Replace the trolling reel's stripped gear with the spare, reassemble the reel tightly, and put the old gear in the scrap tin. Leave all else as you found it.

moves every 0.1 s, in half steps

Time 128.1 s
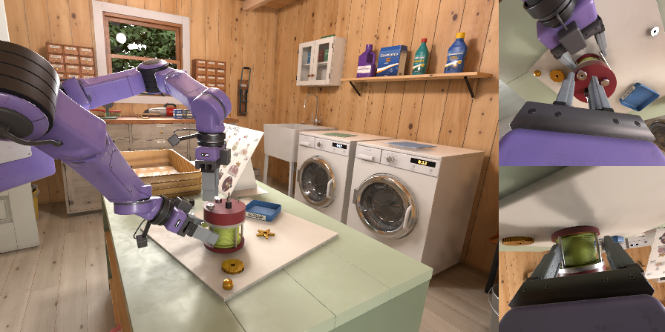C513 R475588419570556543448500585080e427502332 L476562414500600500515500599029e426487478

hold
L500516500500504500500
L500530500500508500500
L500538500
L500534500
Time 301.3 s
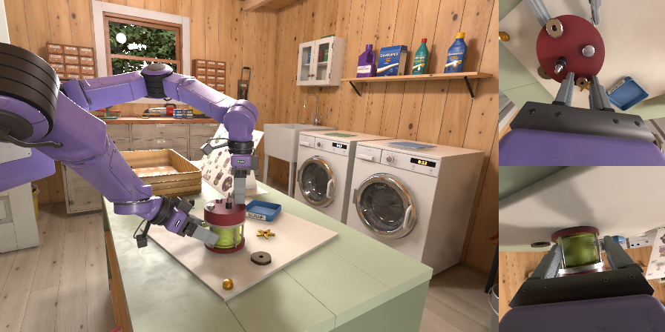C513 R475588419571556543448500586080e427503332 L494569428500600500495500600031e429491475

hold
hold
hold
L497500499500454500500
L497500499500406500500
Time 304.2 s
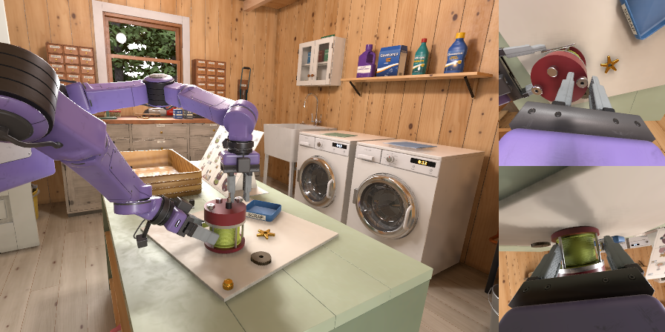C513 R475588419571556543448500586080e427503332 L494569428500600500593500536031e429498478

L500500500500394500500
L498500501500440500469
hold
hold
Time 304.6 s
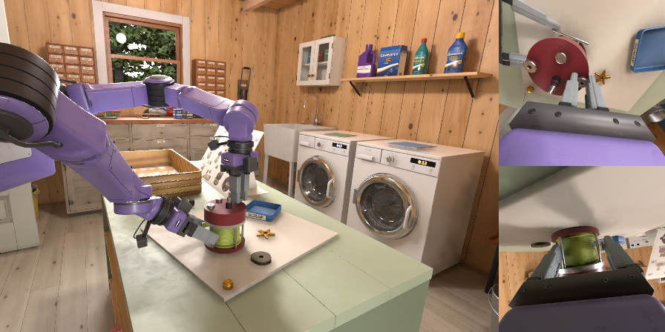C513 R475588419571556543448500586080e427503332 L494569428500600500568500574018e429498479

hold
L499500498500508500500
L499500498500546500500
L499500498501592502500
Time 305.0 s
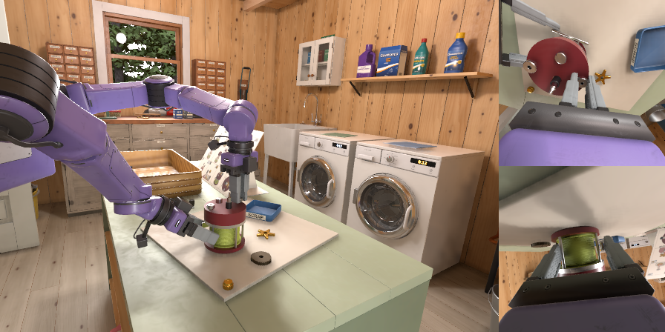C513 R475588419571556543448500586080e427503332 L494569428500600500571500570018e429498479

L499500498501628502500
L499500498500646500500
L499500498500652500500
L499500498500654500500
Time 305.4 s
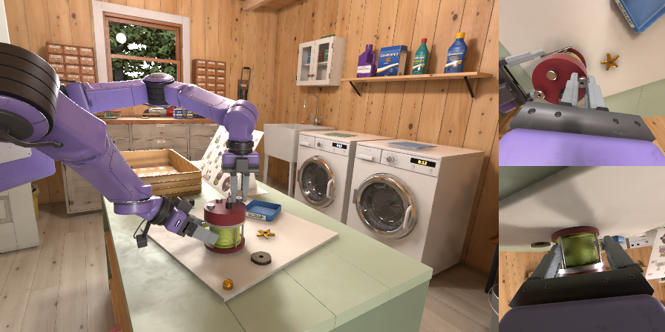C513 R475588419571556543448500586080e427503332 L494569428500600500600500504018e429497478

L499500498500654500500
L499500498500654500500
L499500498500654500500
L497500499500654500500
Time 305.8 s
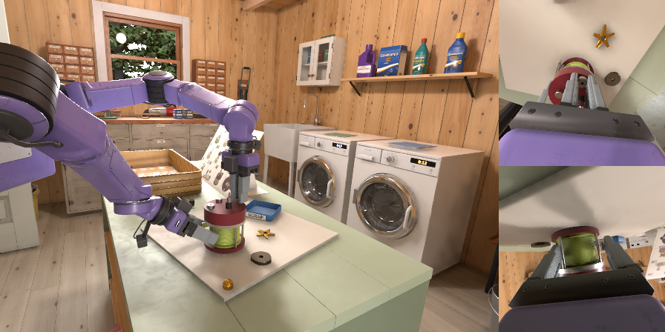C513 R475588419571556543448500586080e427503332 L494569428500600500576500435018e429495477

L497500499500652500500
L497500499500652500500
L497500499500652500500
L497500499500654500500
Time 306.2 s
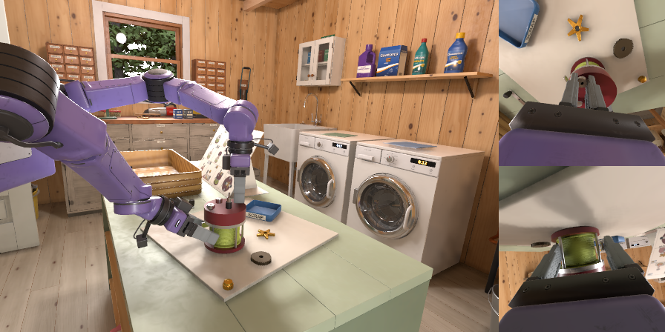C513 R475588419571556543448500586080e427503332 L494569428500600500492500400018e429494477

L497500499501654502500
L497500499500654500500
L498500501500654500500
L498500501500654500500
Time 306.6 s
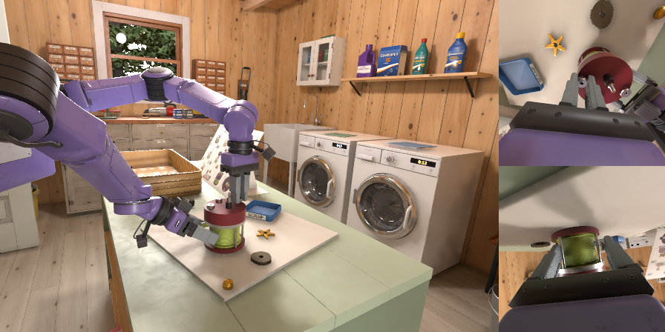C513 R475588419571556543448500586080e427503332 L494569428500600500420500441018e429493476

L498500501500654500500
L498500501500652500500
L500500500500652500500
L500500500500652500500
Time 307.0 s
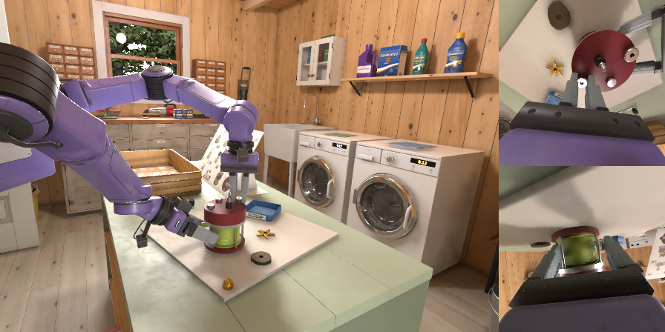C513 R475588419571556543448500585080e427503332 L494569428500600500402500521018e429492476

L500500500500654500500
L500500500500654500500
L500500500500652500500
L500500500500644500500
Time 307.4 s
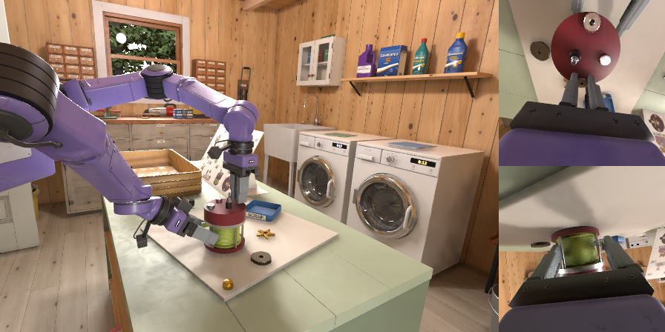C513 R475588419571556543448500586080e427503332 L494569428500600500451500587018e429491476

L500500500500606500500
L500500500500560500513
hold
hold
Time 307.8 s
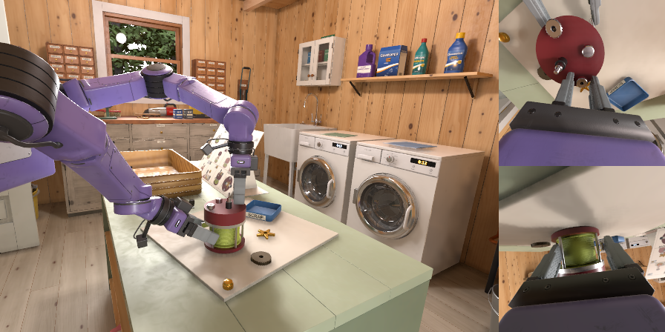C513 R475588419571556543448500586080e427503332 L494569428500600500495500600031e429491475

hold
hold
hold
L500500500500454500500
L500500500500406500500
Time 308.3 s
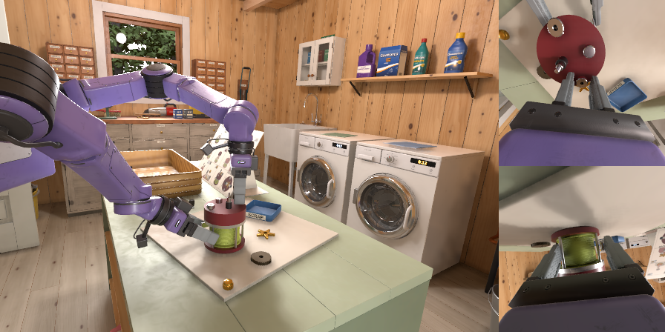C513 R475588419571556543448500586080e427503332 L494569428500600500491500600031e429491475

L500500500500368500500
L500500500500354500500
L500500500500350500500
L500500500500348500500e500510504
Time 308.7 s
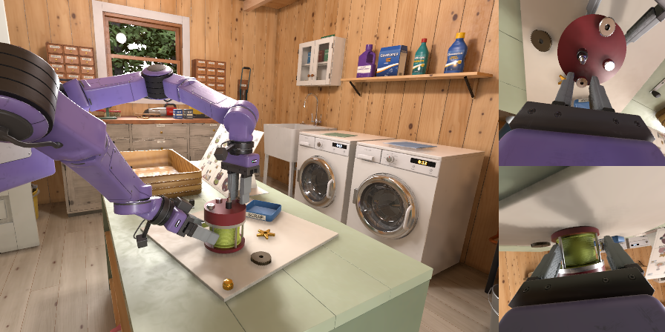C513 R475588419571556543448500586080e427503332 L494569428500600500419500558031e429491476

L500500500500346500500
L500500500502346499500
L500498500502348499500
L499498498502348499500
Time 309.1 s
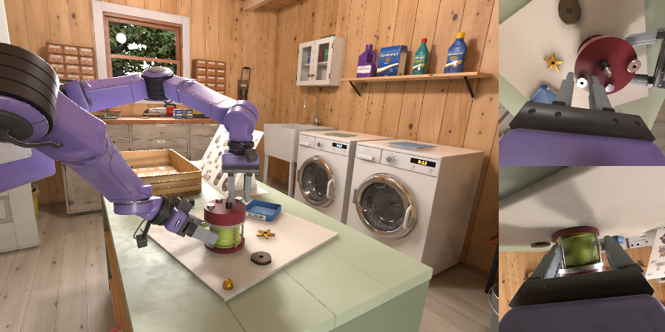C513 R475588419571556543448500586080e427503332 L494569428500600500403500478031e429493476

L499500498500348500500
L500500500499348498500
L500500500499348498500
L500500500500348500500
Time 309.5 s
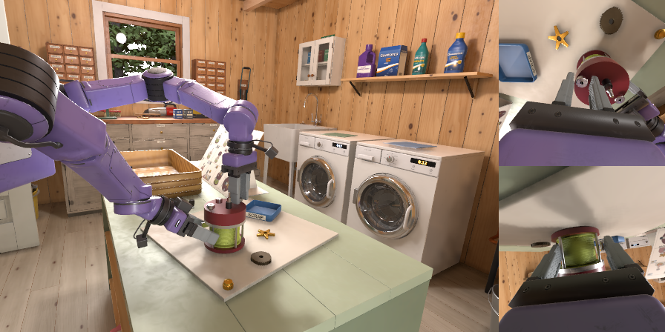C513 R475588419571556543448500586080e427503332 L494569428500600500452500412031e429493477

L500500500500348500500
L500500500500346500500
L500500500500348500500
L500500500500348500500
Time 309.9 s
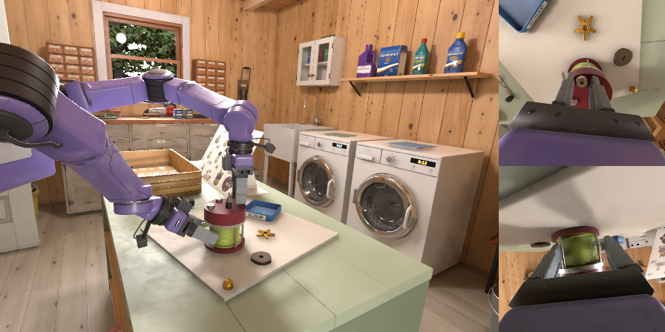C513 R475588419571556543448500586080e427503332 L494569428500600500534500406031e429494477

L500500500500348500500e502512504
L500500500500346500500
L500500500500346500500
L500500500500348500500
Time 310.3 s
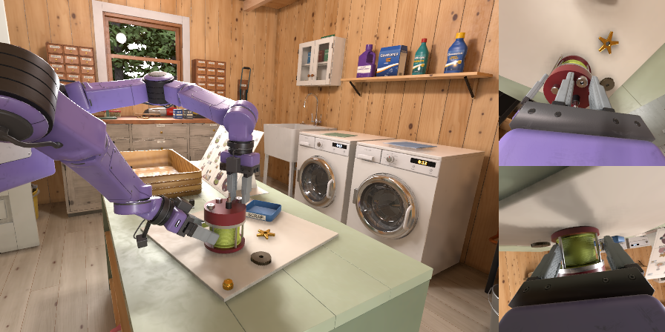C513 R475588419571556543448500586080e427503332 L494569428500600500593500463031e429496478

L499500498500348500500
L499500498500348500500
L499500498500348500500
L500500500500356500500
